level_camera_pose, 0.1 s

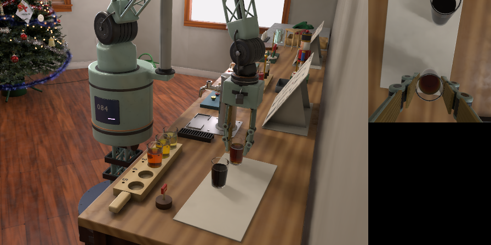R 210 614 1179, 0 100 0, -91 0 42, 51. Camera 1489, 1 41 91, 100 -4 0
R552654545500600500409500542051

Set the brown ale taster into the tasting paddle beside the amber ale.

R552654545500600500409500542045
